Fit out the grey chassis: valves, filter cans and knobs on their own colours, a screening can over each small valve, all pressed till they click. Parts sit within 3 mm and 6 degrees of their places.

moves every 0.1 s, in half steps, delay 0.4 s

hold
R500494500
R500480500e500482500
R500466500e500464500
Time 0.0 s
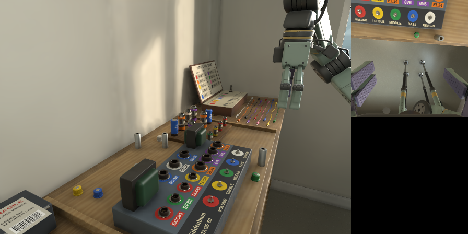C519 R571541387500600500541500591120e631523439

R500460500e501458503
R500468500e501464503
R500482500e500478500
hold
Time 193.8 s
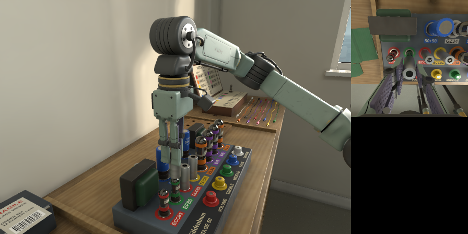C519 R498563360500600500547500588025e559525422

R500540500
R500530500
R500522500
R500516500
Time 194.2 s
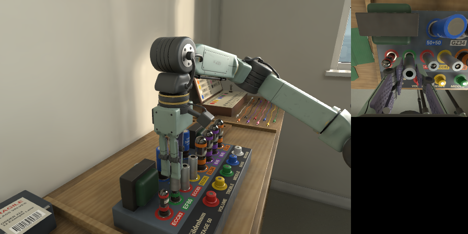C519 R498572360500600500547500588025e559529424

R500516500
R500520500
R500526500
R499526502
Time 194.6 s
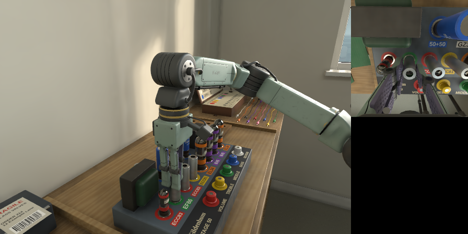C519 R498579360500600500547500589025e558532426

hold
hold
R500512500
R500500500
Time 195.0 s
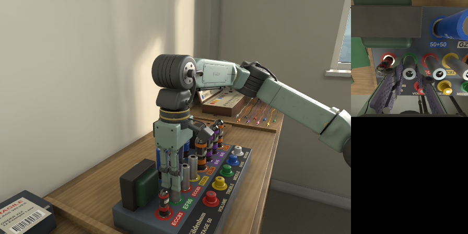C519 R498579360499600500547500588025e558533426

R500498500
R500498500500500500510
hold
hold
hold
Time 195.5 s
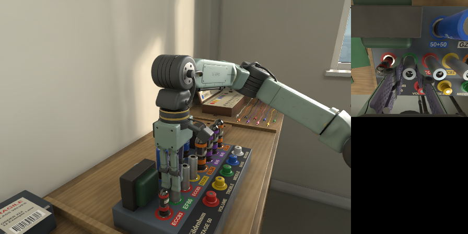C519 R498579360500600500547500588025e558533426

R502498501
R502486501e504486495
R499470502
R496448505500498500500
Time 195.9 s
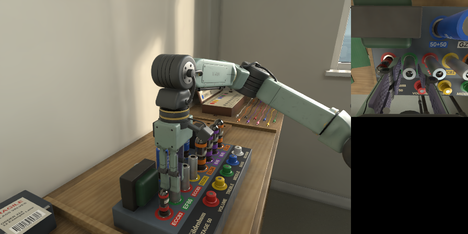C519 R498579360500600500547500588035e558533426

R491432511500496500508
R481432524500492500500
R469448541501488498500
R455470557501484498500
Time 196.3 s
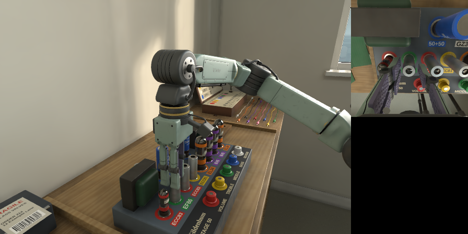C519 R498576360500600500547500588035e559530425

R446492568502480501500
R440512577501476503500
R440526577500476500500
R442536573500478500500
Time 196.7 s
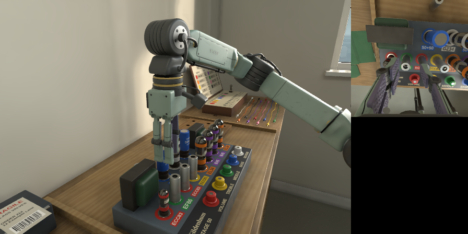C519 R494562366500600500541500591043e559527423

R443544571501478503500
R452552560501482503500
R461562550502486501500
R474564534502490501500
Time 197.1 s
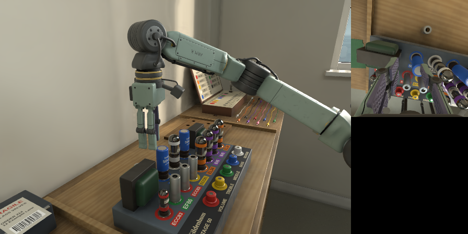C519 R482563381501600500526500597043e557531423

R486558516
R496542505501498503500
R500528500
hold
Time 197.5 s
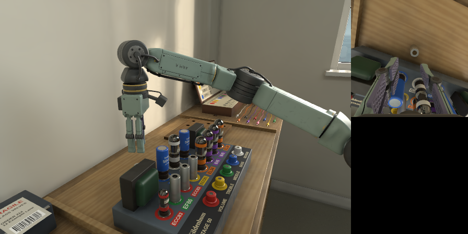C519 R471574395501600500512500599043e553538423

R500504500
hold
hold
R499516502
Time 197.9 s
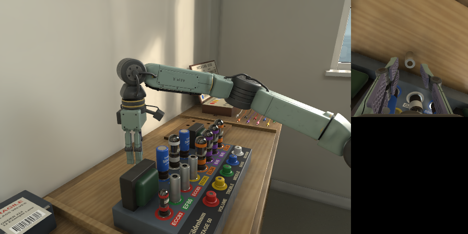C519 R470584397500600500509500600043e553543425

R499534502
R499540502
R500536500
R500526500
R500516500
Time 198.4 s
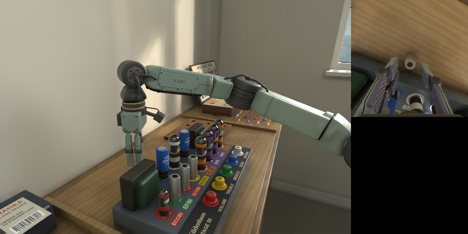C519 R470586397500600500509500600043e553544426

hold
hold
R500500500500500500460
R500500500500500500460
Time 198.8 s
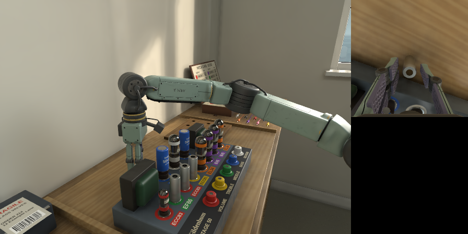C519 R469593397500600500509500600043e553547428

R500500500500500500460
R500500500500500500463
hold
hold
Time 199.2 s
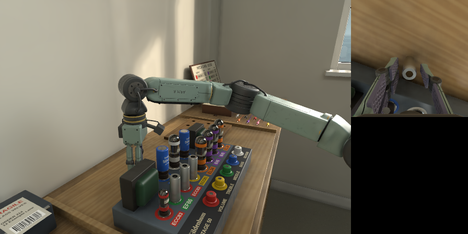C519 R469594397500600500509500600042e553548428

hold
hold
R500496500
R500484500
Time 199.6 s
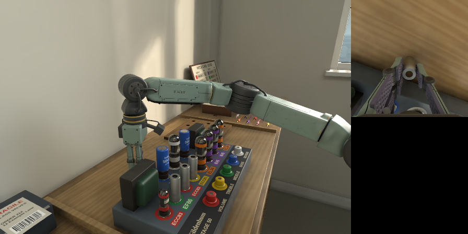C519 R469594397500600500509500600025e554548428

R500468500
R501444498
R501420498
R503406493
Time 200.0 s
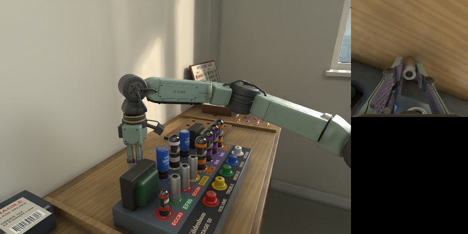C519 R469594397500600500509500600024e554548428

R507402484501504498500
R515410465501508498500
R525422448500512500500
R533438429500516500500
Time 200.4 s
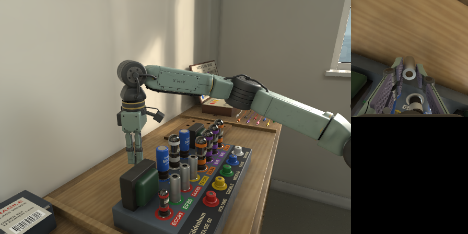C519 R469582397500600500509500600024e553542425

R538452418500520500500
R542468409500520500500
R544478408498520499500
R544486408499522497500e501476478
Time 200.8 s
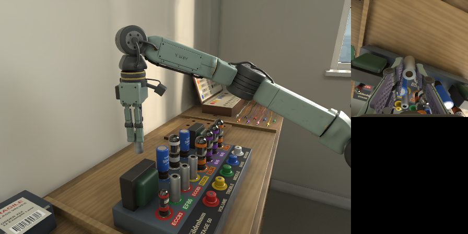C519 R473562390500600500515500599024e553532418

R542492409499522497500
R539500415500520500500
R535510426500518500500
R525526448498512499500
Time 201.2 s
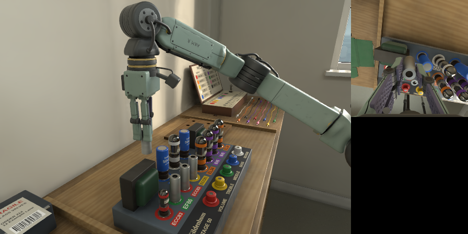C519 R482554371499600500530500596024e554526415

R514536469498506499500
R505534489
R501526498
R500514500
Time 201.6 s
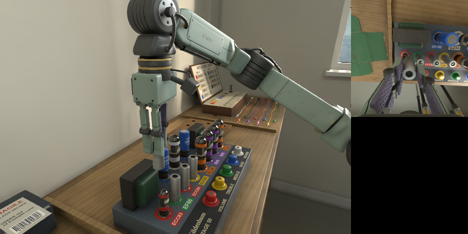C519 R490554352500600501544499590024e553523410

hold
hold
hold
hold
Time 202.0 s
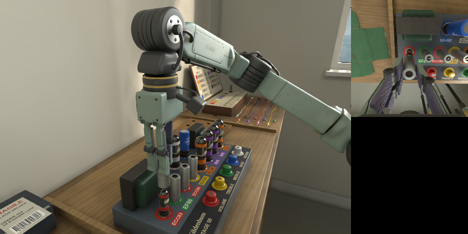C519 R492561348500600500546500589024e552525411

R499504502
R497510503
R497522501
R500532500
R500540500
R500544500
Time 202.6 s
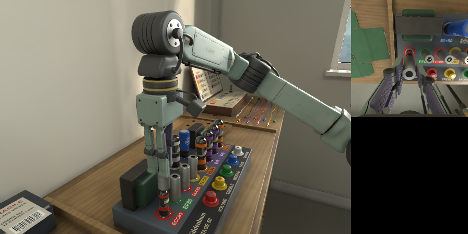C519 R492562348500600500546500589024e552525411

R500544500
R500540500
R500530500
R500522500
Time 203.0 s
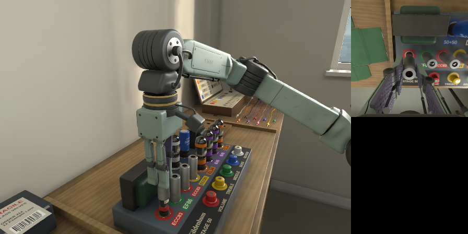C519 R492570348500600500546499589024e551528413

R499518502
R500516500
R500518500
R500524500
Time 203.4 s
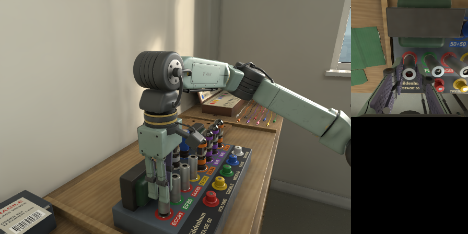C519 R492578348500600500546500589024e551532415

R500526500
hold
hold
R500528500
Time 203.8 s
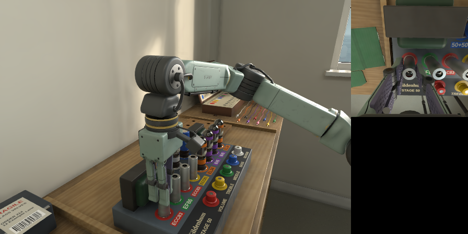C519 R492579348499600500546500589024e551533416

R500532500
hold
hold
hold
R500514500
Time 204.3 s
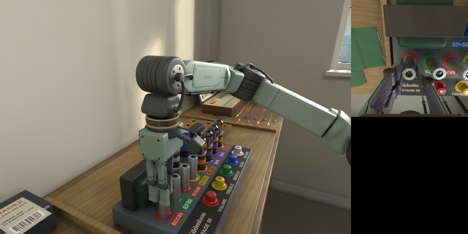C519 R492579348499600500546500589024e551533416

R500502500
R500498500
R500498500501500498510
hold
hold
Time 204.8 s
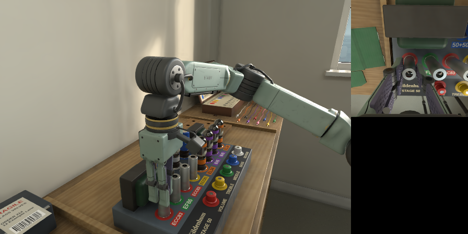C519 R492579348499600500546500589024e551533416

hold
R500498500
R500484500
R501466498
